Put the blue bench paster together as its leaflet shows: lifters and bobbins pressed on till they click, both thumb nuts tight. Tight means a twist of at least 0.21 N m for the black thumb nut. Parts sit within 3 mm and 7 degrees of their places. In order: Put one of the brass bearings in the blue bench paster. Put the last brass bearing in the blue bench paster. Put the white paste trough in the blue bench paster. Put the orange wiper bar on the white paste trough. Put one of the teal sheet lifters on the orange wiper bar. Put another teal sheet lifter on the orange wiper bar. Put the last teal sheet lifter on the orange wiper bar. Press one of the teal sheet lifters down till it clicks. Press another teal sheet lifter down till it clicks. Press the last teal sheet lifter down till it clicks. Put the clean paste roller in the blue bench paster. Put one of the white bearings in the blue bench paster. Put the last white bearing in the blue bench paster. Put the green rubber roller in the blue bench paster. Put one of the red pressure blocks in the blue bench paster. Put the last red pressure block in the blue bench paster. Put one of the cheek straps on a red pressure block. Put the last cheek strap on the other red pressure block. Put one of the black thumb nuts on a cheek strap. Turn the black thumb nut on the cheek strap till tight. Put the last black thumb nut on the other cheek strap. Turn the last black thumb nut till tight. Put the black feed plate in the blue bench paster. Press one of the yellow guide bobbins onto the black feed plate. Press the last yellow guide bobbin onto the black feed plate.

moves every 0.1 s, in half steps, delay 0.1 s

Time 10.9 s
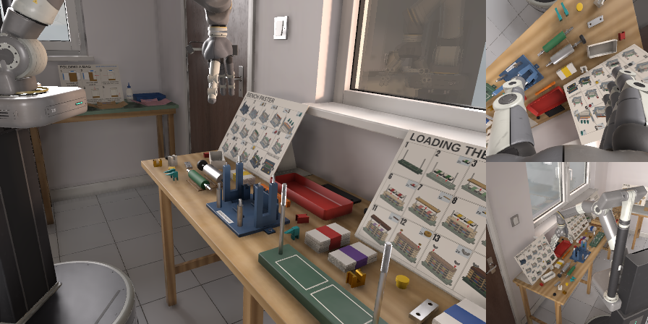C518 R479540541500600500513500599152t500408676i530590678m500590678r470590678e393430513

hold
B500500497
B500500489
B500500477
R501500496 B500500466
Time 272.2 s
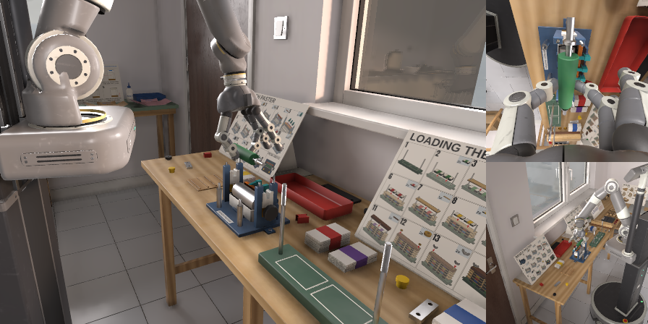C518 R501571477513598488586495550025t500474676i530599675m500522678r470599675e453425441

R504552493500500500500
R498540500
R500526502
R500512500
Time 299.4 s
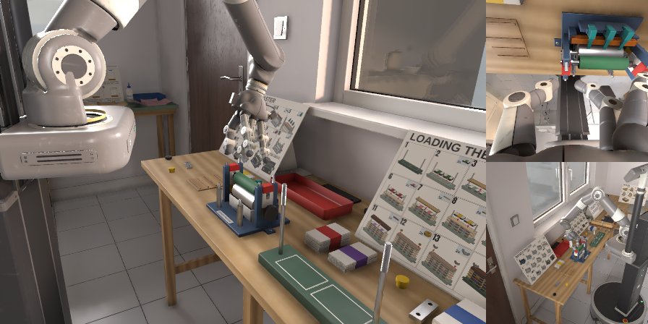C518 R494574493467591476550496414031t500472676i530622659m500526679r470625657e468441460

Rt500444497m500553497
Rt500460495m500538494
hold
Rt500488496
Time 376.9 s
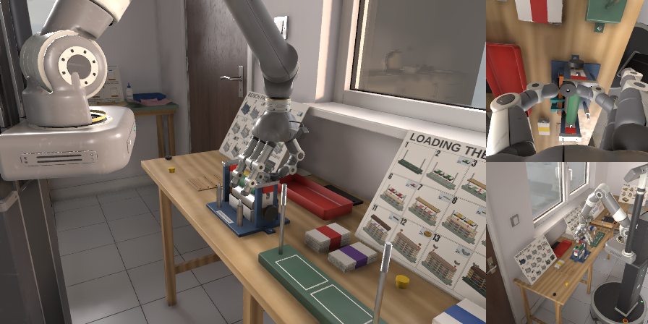C518 R520582457500600500414500448031t500472657i530606672m500526660r470602673e460434456

Ri500512491m500502500r500514490
Ri500510492r500513490
Rt500499500i500508493m500499500r500510492
hold
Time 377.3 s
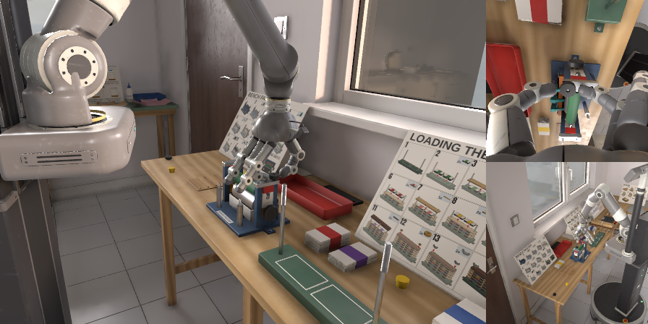C518 R520582457500600500414500448037t500469658i530621661m500530660r470620661e460434456

Rr500503497
Ri500503497
Ri500504496
Rt500505500i500503497m500495500
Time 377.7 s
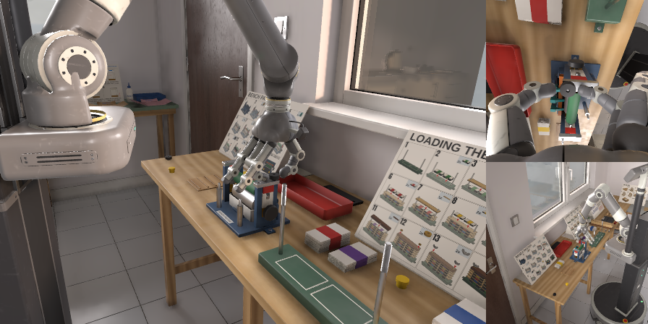C518 R520582457500600500414500448037t500469657i530621660m500529660r470622659e460434456

Ri500503497
Rm500495500
Rt500503500m500495500
Rm500495500
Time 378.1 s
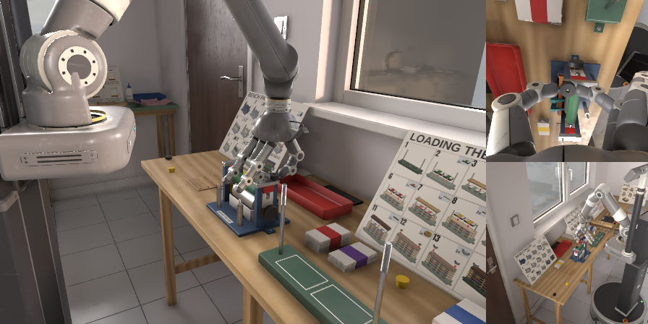C518 R520582457500600500414500448028t500473657i530621661m500524660r470621660e460434456

Rt500503500m500501500
Rt500503500m500501500
Rt500504500
R500500500500512500500t500504500
R500500500500532500500t500501500
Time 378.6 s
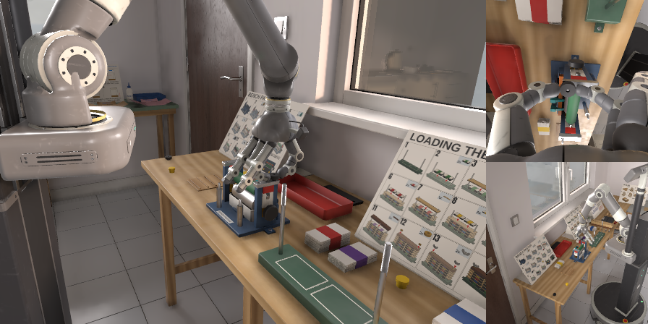C518 R520582457500600500414500448025t500476658i530621661m500524660r470621660e460434456

R498500500500546500500t500503498i500502498m500491496r500502498
R500500500500550500500t500508495i500499501m500482491r500498501
R500502498500552500500t500513492i500495504m500476487r500495504
R501500496500552500500i500493505r500493505
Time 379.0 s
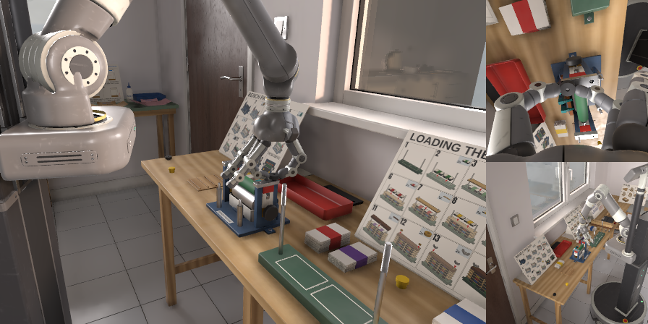C518 R520582458500600500403500477022t500477658i530619662m500523660r470619662e459435460

R501498496500538500500t500514493i500492506r500495504e490508524
R499498496500518500500i500492506m500479490r500497502
Ri500492505r500499500
R499500494i500495503r500499501
